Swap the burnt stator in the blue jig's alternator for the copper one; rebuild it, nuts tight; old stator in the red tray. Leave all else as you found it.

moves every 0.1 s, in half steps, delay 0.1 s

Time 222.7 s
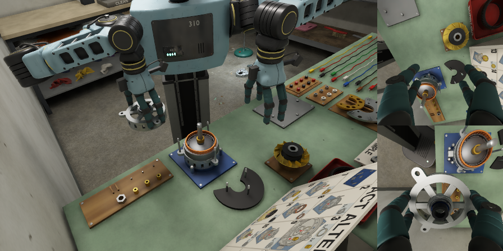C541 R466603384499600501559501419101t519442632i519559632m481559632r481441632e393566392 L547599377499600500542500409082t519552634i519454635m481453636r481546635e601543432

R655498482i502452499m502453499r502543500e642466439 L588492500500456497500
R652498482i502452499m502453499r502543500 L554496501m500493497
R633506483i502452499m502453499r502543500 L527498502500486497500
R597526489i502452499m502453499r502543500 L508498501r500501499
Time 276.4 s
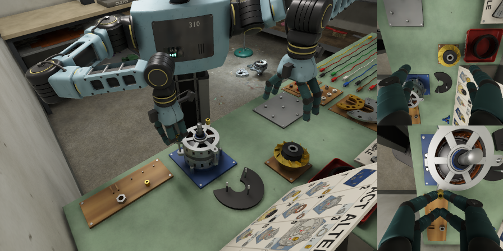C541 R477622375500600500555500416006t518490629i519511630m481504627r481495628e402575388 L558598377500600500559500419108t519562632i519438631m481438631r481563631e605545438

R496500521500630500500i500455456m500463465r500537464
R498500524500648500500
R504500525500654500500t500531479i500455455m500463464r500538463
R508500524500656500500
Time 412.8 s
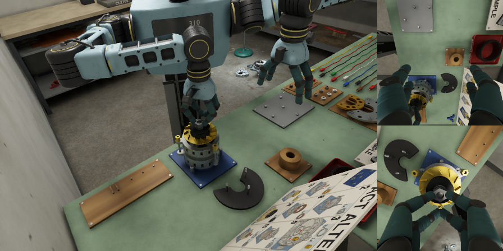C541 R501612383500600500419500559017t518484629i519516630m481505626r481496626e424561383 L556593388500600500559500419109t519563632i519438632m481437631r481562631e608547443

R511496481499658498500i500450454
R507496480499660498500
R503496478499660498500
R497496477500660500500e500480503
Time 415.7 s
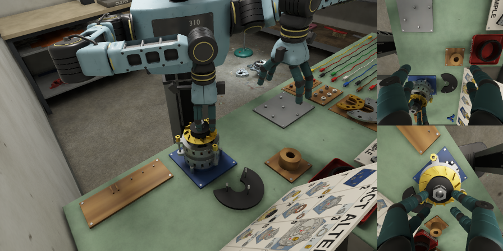C541 R503611380500600500485500599042t518471631i519529631m481528631r481472631e426560383 L556593388500600500559500419109t519563632i519438632m481437631r481562631e608547443

R484500522500344500500
R480498520500344500500
R477500515500344500500
R475498509500344500500
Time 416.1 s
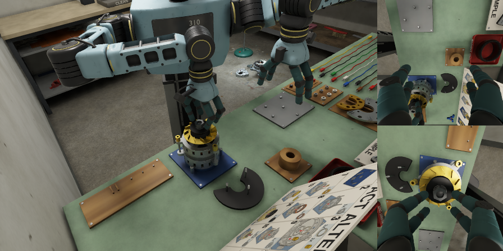C541 R500611384500600500416500554042t518471631i519529631m481528631r481471631e423562383 L556593388500600500559500419109t519563632i519438632m481437631r481562631e608547443

R474498505500344500500
R474498499500344500500
R475500497500344500500
R477500490500344500500
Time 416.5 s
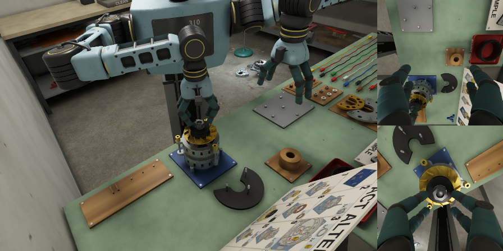C541 R497611384500600500404500472042t518471631i519529631m481528631r481471631e420564383 L556593388500600500559500419109t519563632i519438632m481437631r481562631e608547443

R479500486500344500500
R484500482500344500500
R487500480500344500500
R493500478500344500500e496498501
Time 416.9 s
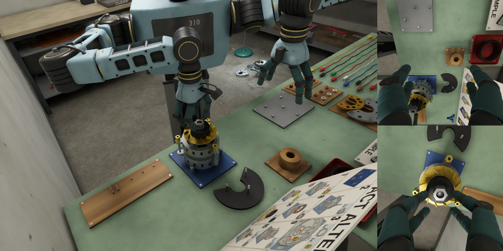C541 R494611382500600500459500409042t518471631i519529631m481528631r481471631e418566383 L556593388500600500559500419109t519563632i519438632m481437631r481562631e608547443

R497498477500344500500t500503500i500497500m500497500r500503500e500498500
R503498478500344500500t500510498i500485496m500485496r500515496
R508498481500350500500t500504500i500496500m500496500r500505500
R507500487500384500500t500511501i500489501m500490501r500511501
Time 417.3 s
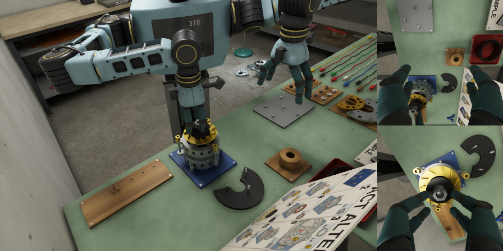C541 R494611378500600501542501409028t518477630i519522630m481521630r481478630e418565383 L556593388500600500559500419109t519563632i519438632m481437631r481562631e608547443

R505500494500424500500t500510501i500491501m500492501r500508501
R502500499499464498500t500505499i500493498m500493498r500507498
R498498501499490498500t500517491i500473485m500475486r500526486
R497500502500504500500t500530481i500456467m500460470r500540469
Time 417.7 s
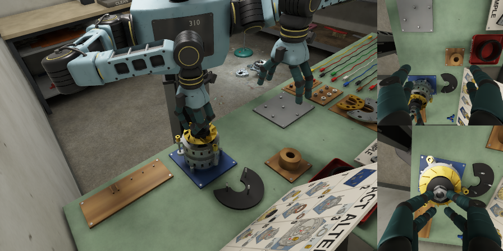C541 R495611376500600500575500434020t518482631i519518631m481513629r481487630e419566383 L556593388500600500559500419109t519563632i519438632m481437631r481562631e608547443

R495498504500518500500t500535475i500451456m500460463r500540462
R492496509500558500500t500534477i500452457m500465468r500535467
R489496516500600500500t501535476i500450455m500464466r500537465
R489496521500634500500t501535477
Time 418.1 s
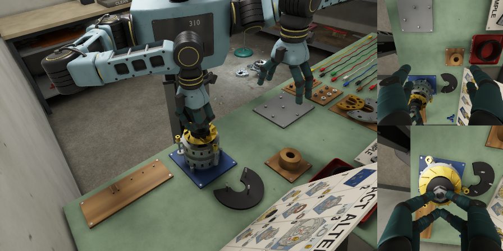C541 R494612377500600500563500422016t518484629i519517630m481505625r481496626e418566383 L556593388500600500559500419109t519563632i519438632m481437631r481562631e608547443

R491496524500650500500
R496496528500656500500
R501496527500658500500
R507496525502660499500
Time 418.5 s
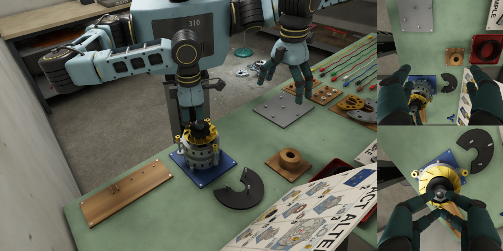C541 R493612380499600500488500401016t519484629i519517630m481505625r481496626e418565383 L556593388500600500559500419109t519563632i519438632m481437631r481562631e608547443

R511496524502660499500
R516496521500660497500
R519496515499660498500e519486498
R521496511499660498500e522482499
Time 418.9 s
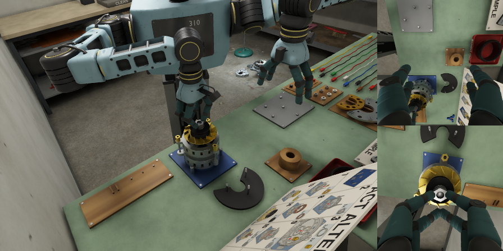C541 R495612383500600500416500446016t519484629i519517630m481505625r481496626e420564383 L556593388500600500559500419109t519563632i519438632m481437631r481562631e608547443

R522496506500660500500
R523496500500658500500
R522496496499650498500
R515496496499610498500
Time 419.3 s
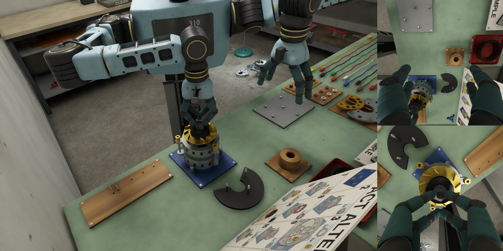C541 R499612384499600501404499529016t519484629i519517630m481505625r481496626e424562383 L556593388500600500559500419109t519563632i519438632m481437631r481562631e608547443

R507496500499564498500
hold
hold
hold
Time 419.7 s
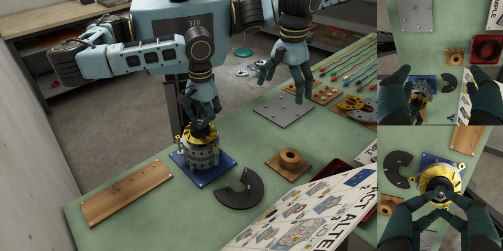C541 R501612383500600501422500562016t519484629i519517630m481505625r481496626e424561383 L556593388500600500559500419109t519563632i519438632m481437631r481562631e608547443

hold
R500496500499514498500
R502496499499528498500i501450454
R503496498497540500500
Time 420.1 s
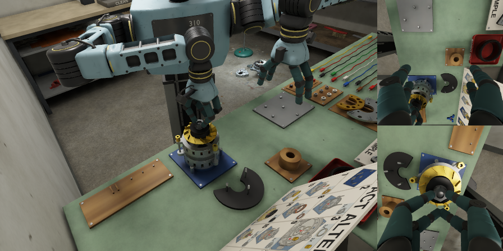C541 R501612383500600501426500567016t519484629i519517630m481505625r481496626e424561383 L556593388500600500559500419109t519563632i519438632m481437631r481562631e608547443

R503496498498544501500
R505496496498546501500
R502496496500546500500
R502496496499546498500
